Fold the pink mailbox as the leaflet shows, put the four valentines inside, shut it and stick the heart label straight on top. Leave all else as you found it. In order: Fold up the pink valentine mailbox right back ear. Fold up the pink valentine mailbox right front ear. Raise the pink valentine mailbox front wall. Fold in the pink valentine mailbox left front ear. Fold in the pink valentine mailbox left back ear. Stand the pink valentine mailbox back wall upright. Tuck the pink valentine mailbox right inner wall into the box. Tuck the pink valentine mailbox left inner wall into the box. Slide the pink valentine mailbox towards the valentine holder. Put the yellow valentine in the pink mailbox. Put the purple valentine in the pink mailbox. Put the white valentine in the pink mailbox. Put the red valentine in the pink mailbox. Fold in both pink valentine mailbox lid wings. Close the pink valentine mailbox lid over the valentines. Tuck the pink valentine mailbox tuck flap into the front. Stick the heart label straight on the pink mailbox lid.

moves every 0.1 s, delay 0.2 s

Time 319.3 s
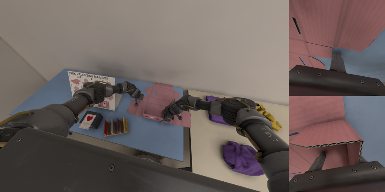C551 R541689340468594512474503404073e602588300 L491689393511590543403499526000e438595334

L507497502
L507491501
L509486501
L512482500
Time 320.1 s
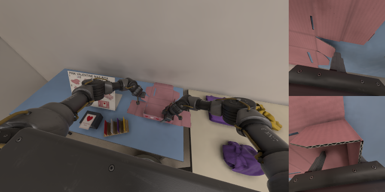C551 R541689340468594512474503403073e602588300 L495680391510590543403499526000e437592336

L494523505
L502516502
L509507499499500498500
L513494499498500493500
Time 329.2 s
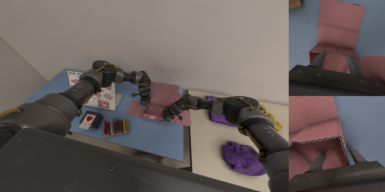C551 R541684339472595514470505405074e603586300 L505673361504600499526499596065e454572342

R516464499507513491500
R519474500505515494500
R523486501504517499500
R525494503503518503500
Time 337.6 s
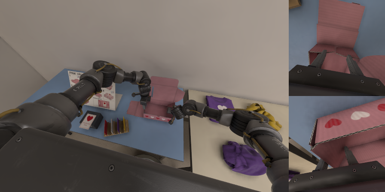C551 R561679352506585552402494521046e613596290 L506673362505600501526498597064e455572343

hold
R515522497496501494490
hold
hold
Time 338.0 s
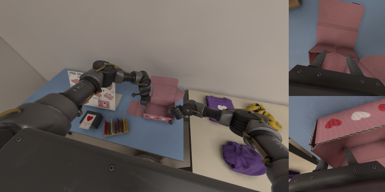C551 R561679352506585552402494521045e613596290 L506673362505600501526498597064e455572343

hold
hold
hold
hold
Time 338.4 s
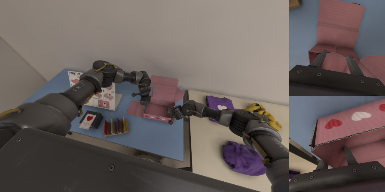C551 R561680352506585552402494521044e612596290 L506673362505600501526498597065e455572343

R516519497495500492490 L499506499
R518519497495500489500e487502506 L499499499498499501489
R518519497495501488500 L497494499499493499500
R510511500497501491477 L495491499501487497500
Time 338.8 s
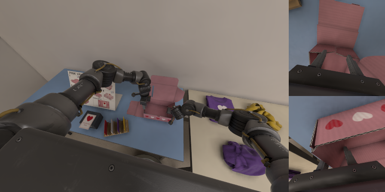C551 R562681351509586551402498521040e612596290 L505672361504600500526499597064e455572342

R505504499498500494500 L494490498502487497500e482494503
R501502499 L495494497
R501502500
hold
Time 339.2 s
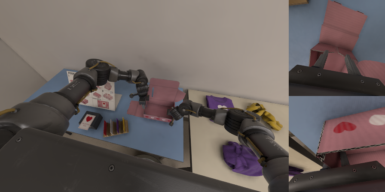C552 R565685349516586548402507521018e607597290 L503669360507600503512497599054e448570342

R502502501500501498493
hold
R502501500 L500501500
hold
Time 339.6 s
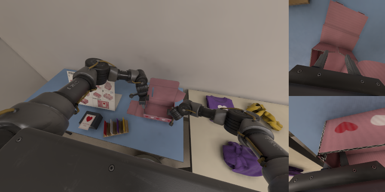C552 R564685349516587547402507521016e606597290 L502669359507600502512497599054e447570342

hold
R500500500500500500507 L500500500
hold
hold
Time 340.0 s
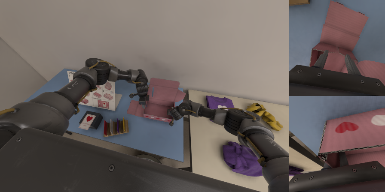C552 R565685349517586547403507521015e607597290 L503669360507600502512497599054e447570342

R501504499500500498500 L498496498501495499500
R501508499499500497500 L496492496501490497500
R501510499 L495489495502486496500
R500513499 L494490497502485496500
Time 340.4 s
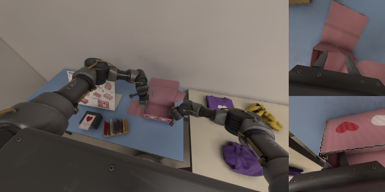C552 R565685349516586548402507521015e607597290 L502668359508600504508496600054e446569343

R500516499500501498500 L496494499501490497500
R500518499 L499499501500496499500
R500517500
R499516500
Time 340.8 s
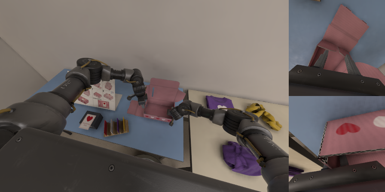C551 R565687350518587546403509522015e606598291 L501664358512599507491494599054e439569344

hold
hold
hold
hold
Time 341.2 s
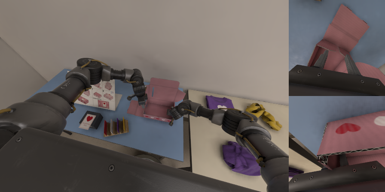C551 R565687350518588545403509521015e605598291 L501664358511599507491494599054e439569344

hold
L501500502
hold
hold
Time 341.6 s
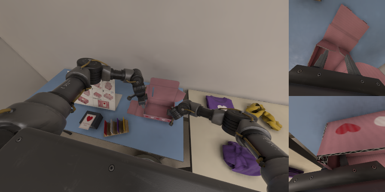C551 R565687350518588545403509521015e605598291 L501664358511599507491494599054e439569344

hold
hold
R498508501504499501500
R497501502504499503500
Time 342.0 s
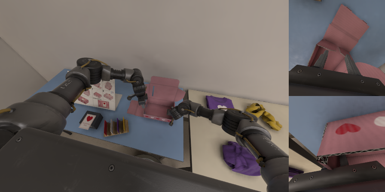C551 R565687350518588545403509521015e605598291 L501664358511599507491494599054e439569344

R496495502505500505500
R496491502504500505500e512493498
R497492501503500504500
hold
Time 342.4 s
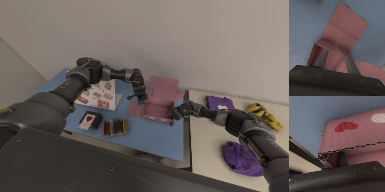C552 R564686349513587547402503521013e608598289 L501664358511599507491494599054e439569343

R499499499
hold
hold
R500500500 L500500500
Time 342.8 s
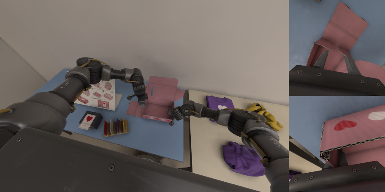C552 R563684349511587549402500521013e610596289 L501664358511599507491494599054e439569343

hold
L499501500
R501500500500500499507
R502501499499500497500
R503501499499500495500
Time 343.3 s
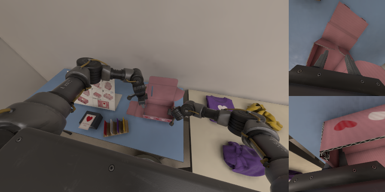C552 R563684349511587549402500521013e610596289 L501664358511599507491494599054e439569343

R503501499499500494500
R503501499499500494500
R503502499499500494500
R503502499499500494509
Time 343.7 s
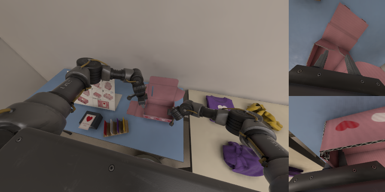C552 R564684349515586548402506521011e608597290 L500664358511599507491494599054e439569343

hold
R502503500499501497500
R501507500499501498506
R501510500
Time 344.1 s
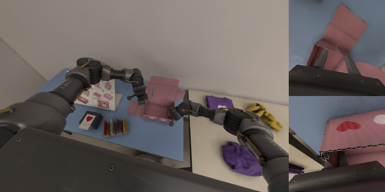C552 R565684349519586547403510520014e606597291 L501664358511599507491494599054e439569343

R501512499 L500501500
R501517499
R501520499
R501522500
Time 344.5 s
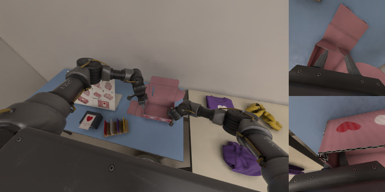C552 R565686350519586547403510521015e606598291 L501664358511599507491494599054e439569344

hold
hold
hold
hold
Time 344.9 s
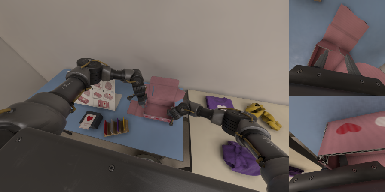C551 R565687350518587545403509521015e605598292 L501664359512599508491493599054e439569344

L500501503
L501501503
hold
hold
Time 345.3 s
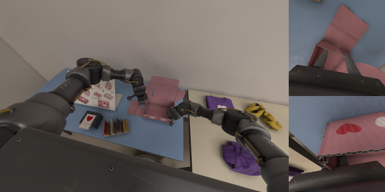C551 R565687350518587545403510521015e605598292 L501664359512599508491493599054e439569344

hold
hold
hold
R501518501 L501503504
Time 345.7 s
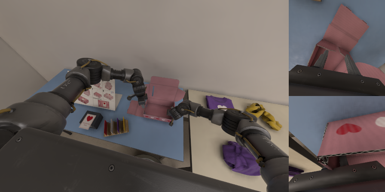C551 R565687350518587545403510521015e605598292 L501664359512599508491493599054e439569344

hold
hold
hold
R499511501503500500507e499501500
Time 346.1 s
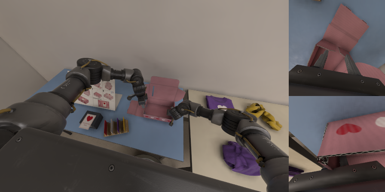C551 R565687350519587545403510521015e605599292 L501664359512599507491493599054e439569344

R497504502504500503500e506497499
R495496502504500506500
R495490502505500506509
R497491501504500504490 L500499499
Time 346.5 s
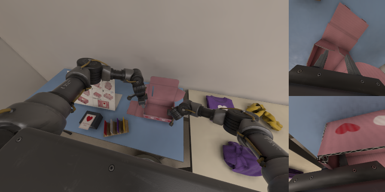C552 R565686349515588546403506521014e606597290 L501664358511599507491494599054e439569343

hold
R500500500500500499497
R501502501499500497500
R501502501
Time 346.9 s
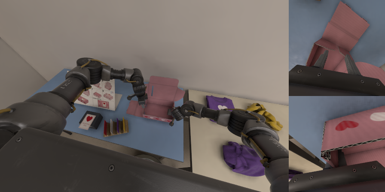C552 R563684349511586549402501522009e610596289 L501664358511599507491494599054e439569343

R501502500
R501505499
R501508499
R501511500
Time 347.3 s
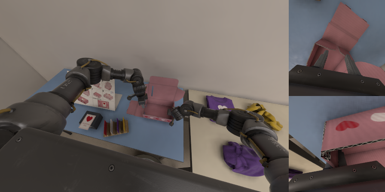C552 R564684349513587548402502521009e609596289 L501664358511599507491494599054e439569343

R501512500499500498500
R501516500
R501519500
R501522499
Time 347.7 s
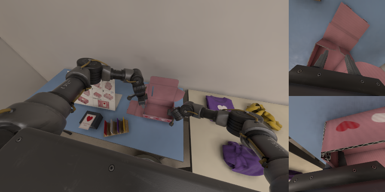C551 R564686350512586549402501521010e609597290 L501664358512599507491494599054e439569344

R501524500
R502524500
R501522500 L500502504
R501522501
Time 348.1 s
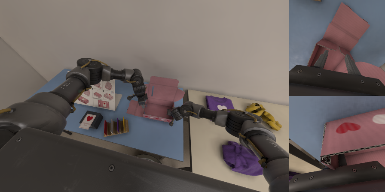C551 R564687351511587548402501521010e609598291 L501664359512599508491493599054e439569345

L501502504
R502521501 L502502503
hold
hold
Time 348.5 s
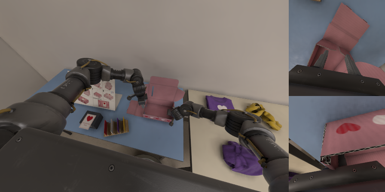C551 R564687350512588547402501521009e608598291 L501664359512599508491493599054e439569345

hold
hold
hold
hold
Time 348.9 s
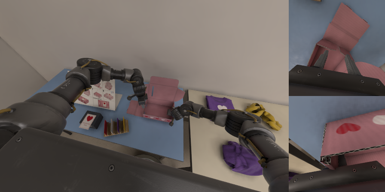C551 R564687350512588547402502521009e608598291 L501664359512599508491493599054e439569345

hold
hold
hold
R501520501502500497505 L501503504500501501524
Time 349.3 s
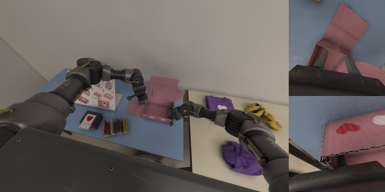C551 R564687350512588547402502521009e608598291 L501664359512599508491493599054e439569344

R501516502502500497504e494503502 L503506505499505502500
R501511502e495501502 L505509505497511503500
R501505503 L506510505497514504500
R500500504 L506509505497515505500
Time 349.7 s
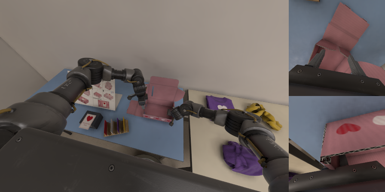C551 R564687350512588546402502521014e608598291 L501665359510599506496494600078e440569344

R500496505 L507509504497515505500
R500494504 L505509503497514504500
R500495502502501499500 L503512502
R500497501502501499497 L501514500500503501500
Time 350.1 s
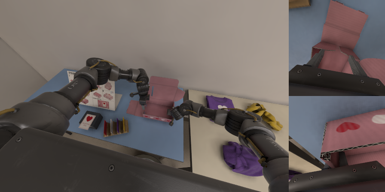C552 R564686349513587547402503521014e607597290 L503668359505600500517499599078e448569343

R500499500501500499496 L500514499
L500511500500500500488
R500501500500500500503 L499513500
L499514500
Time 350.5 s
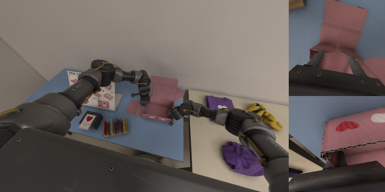C552 R564684350514587548402504521010e608597290 L504672360503600500522500598077e453571342

L499514500500500500500
hold
hold
hold
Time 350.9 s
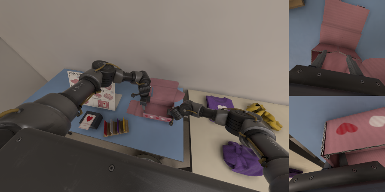C552 R564685350514586548402503522014e608597290 L504673360504600500522499598063e453572342

hold
hold
hold
L500501502
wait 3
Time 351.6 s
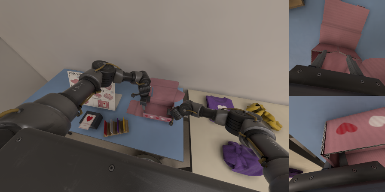C552 R564685350514587548402503522014e608597290 L504672360503600500522500598065e453572342

hold
L500500500
hold
hold
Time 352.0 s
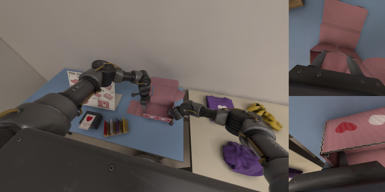C552 R564684350514587548402503522014e608597290 L504672361503600500522500598065e453572342

hold
hold
L500500500
hold
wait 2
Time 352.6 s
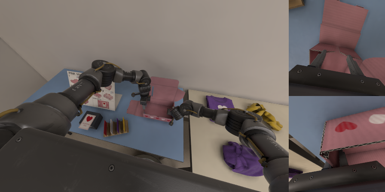C552 R564685350514587548402503522014e608597290 L505672360503600499522500598066e453571341

hold
R499501501500501498497 L500501500500500500503
R499502502499501496509
R499505502
R499507502
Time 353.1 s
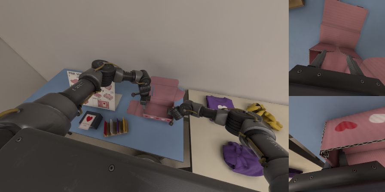C552 R564685350514586548403504522014e607597290 L505671360503600500522500598065e453571342

R500510501
R500510501
R500510501
hold
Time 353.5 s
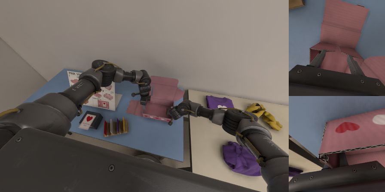C552 R564686351517587547403507522014e605598291 L505671361503600500522500597068e454571342

hold
hold
hold
hold
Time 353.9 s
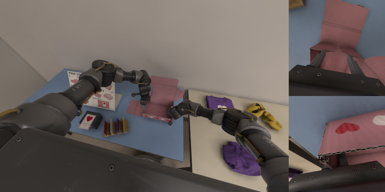C552 R563686351516587546403506522014e605598291 L505671361503600500522500597068e454571342

hold
hold
hold
L498512500
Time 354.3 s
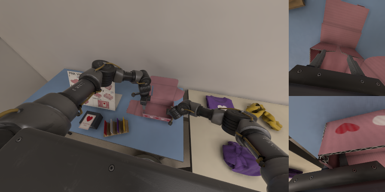C552 R563686351516587546403506522014e605598291 L505671361503600500522500597068e454571342

L497522499500500500491
L496524498
L496525497
L496525497
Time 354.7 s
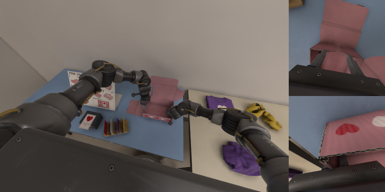C551 R563687351516587546403506522014e605598292 L505672362504600501522499597065e454572343

L497524497
hold
hold
hold
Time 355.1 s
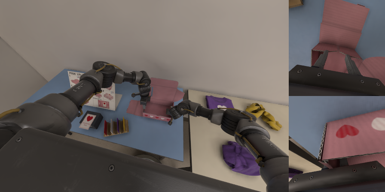C551 R564687352516587546403506522014e604598293 L505673362504600501522499597054e454573343

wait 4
R500509502 L497521497
R500511501 L497517497
R500513501
R501514501 L497517497
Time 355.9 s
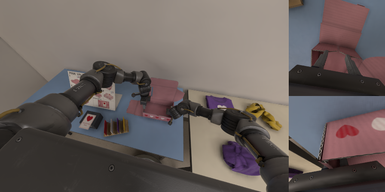C551 R563687352516587546403506522015e604598292 L505673362503600501522499598054e454573343

R501514501
hold
hold
hold
R501513502
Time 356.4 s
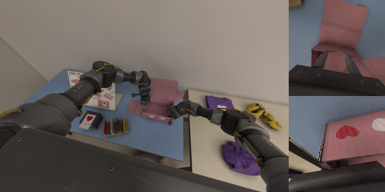C551 R564687352516588545403506523015e604599292 L505673362504600501522498598055e454573343

hold
hold
R500512503503499500486
R500510503503500501500
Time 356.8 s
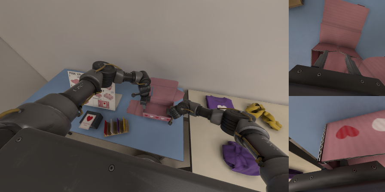C551 R564687352516588545403506523014e604599292 L505673362504600501522498598055e454573343

R500509503504500502500
R500508504504499502500 L497516497
L497509497
L496502497499498500500
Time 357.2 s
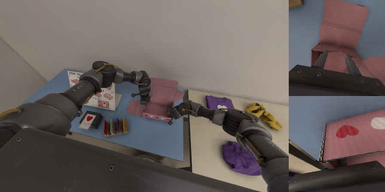C551 R563687351512588546403502523010e606598291 L504673362503600501522499598055e454573343

R501508503503500498500 L494496496500492498500
R503508503 L493491497502485496496
R510508502 L492487498503481494500
R519508501e509497496 L491487499503480494500
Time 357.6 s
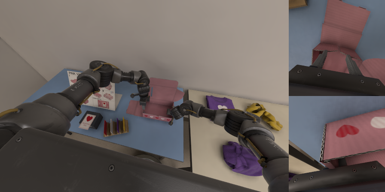C552 R563687350511588546402501521009e607598290 L503671359505600501515498599059e451572342

R526508500e515495494 L490491501503480494500
R528508499e516496493 L489495504503480495500
R527508498e516498491 L487500506503480495500
R526508497503500498500e515498491 L485502510503480495500
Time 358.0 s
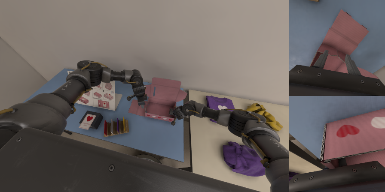C552 R569687350512588546403501523009e611596289 L499666359512599508487494599054e439572342

R518508498 L483505511503480495500
L483505511503481494500e476505495
L482505511503480494500
R505508501 L482505511503480495500
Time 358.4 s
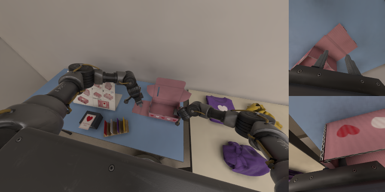C552 R576687349512588546403501524009e616595287 L493667362515598516460491591054e429574341

L483505511503480495500
L484505511504480495500
L483505511504480495500
L482505511503480495500
